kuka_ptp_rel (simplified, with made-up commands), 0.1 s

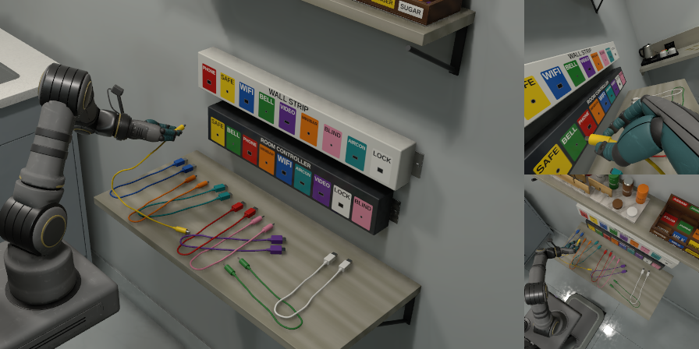R joints -16 27 28 113 87 -80 31, 523 142 209, 93 0 -37, 0 -100 0, 2, tips 14 30 104, 14 50 105, 6 38 53. Torso joints 574. Base. Camera -463 -1115 1139, 60 58 -55, 71 -70 3

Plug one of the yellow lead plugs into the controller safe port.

PTP_REL {A1 -0.14, A2 3.99, A3 -0.93, A4 -4.38, A5 -0.74, A6 0.81, A7 -1.96}
GRIP(0.0)
